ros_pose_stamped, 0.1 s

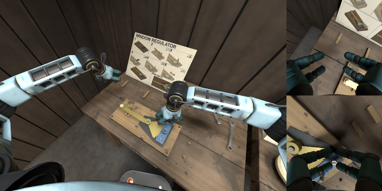R 403 -67 849, 0 -1 -100, 36 -93 1, 7, tips 19 -12 109, 19 12 109, -19 12 109, -19 -12 109. L 561 267 945, 49 -4 -87, 6 -99 8, 40, tips 19 28 112, 19 -28 112, -19 -28 112, -19 28 112. Base. Camera 129 14 1370, 62 10 -77, 17 -99 0
right_pose: {position: {x: 0.4033, y: -0.0673, z: 0.8488}, orientation: {x: 0.983, y: 0.181, z: 0.000, w: 0.003}}
right_gripper: {position: 0.0074}
right_thumb: {thumb_x: 0.0186, thumb_y: -0.0117, thumb_z: 0.1094}
right_index: {index_x: 0.0186, index_y: 0.0119, index_z: 0.1092}
right_middle: {middle_x: -0.0186, middle_y: 0.0115, middle_z: 0.1092}
right_ring: {ring_x: -0.0186, ring_y: -0.0116, ring_z: 0.1091}
left_pose: {position: {x: 0.5615, y: 0.2672, z: 0.9453}, orientation: {x: 0.966, y: 0.039, z: 0.253, w: 0.031}}
left_gripper: {position: 0.0403}
left_thumb: {thumb_x: 0.0186, thumb_y: 0.0282, thumb_z: 0.1125}
left_index: {index_x: 0.0186, index_y: -0.0283, index_z: 0.1125}
left_middle: {middle_x: -0.0186, middle_y: -0.0280, middle_z: 0.1123}
left_ring: {ring_x: -0.0186, ring_y: 0.0283, ring_z: 0.1125}
base: {forward: 0.0000, left: 0.0000, turn_left: 0.000}

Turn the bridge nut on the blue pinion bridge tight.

right_pose: {position: {x: 0.4010, y: -0.0623, z: 0.8496}, orientation: {x: 0.945, y: 0.327, z: 0.000, w: 0.003}}
right_index: {index_x: 0.0186, index_y: 0.0120, index_z: 0.1093}
right_middle: {middle_x: -0.0186, middle_y: 0.0118, middle_z: 0.1094}
right_ring: {ring_x: -0.0186, ring_y: -0.0115, ring_z: 0.1094}
left_pose: {position: {x: 0.5617, y: 0.2670, z: 0.9451}, orientation: {x: 0.966, y: 0.039, z: 0.253, w: 0.031}}
left_gripper: {position: 0.0401}
left_thumb: {thumb_x: 0.0185, thumb_y: 0.0291, thumb_z: 0.1122}
left_index: {index_x: 0.0186, index_y: -0.0282, index_z: 0.1126}
left_middle: {middle_x: -0.0186, middle_y: -0.0286, middle_z: 0.1126}
left_ring: {ring_x: -0.0186, ring_y: 0.0285, ring_z: 0.1124}
base: {forward: 0.0001, left: -0.0001, turn_left: 0.001}
